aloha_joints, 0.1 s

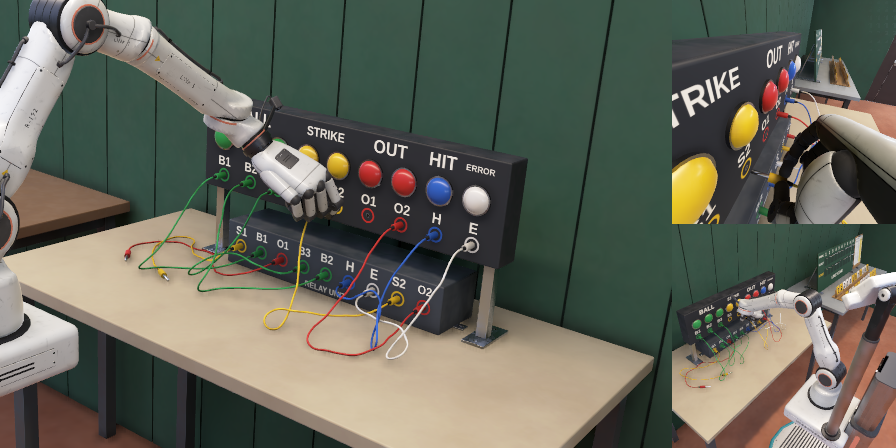R joints 2 26 96 -71 53 123, 758 -154 189, 48 -1 -88, -2 -100 0, 0, tips 26 50 154, 28 77 156, 9 64 89, -14 61 79, -31 59 72. Torso joints 523. Base. Camera -699 -1235 755, 78 55 -30, 60 -80 7
[0.031, 0.455, 1.677, -1.242, 0.922, 2.145, 0.00, 0.026, 0.050, 0.154, 0.028, 0.077, 0.156, 0.009, 0.064, 0.089, -0.014, 0.061, 0.079, -0.031, 0.059, 0.072, 0.523, 0.000, 0.000, 0.000]

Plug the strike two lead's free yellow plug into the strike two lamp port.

[0.032, 0.454, 1.679, -1.242, 0.920, 2.147, 0.00, 0.027, 0.057, 0.151, 0.027, 0.071, 0.153, 0.009, 0.064, 0.088, -0.015, 0.061, 0.079, -0.031, 0.060, 0.072, 0.523, 0.000, 0.000, 0.000]
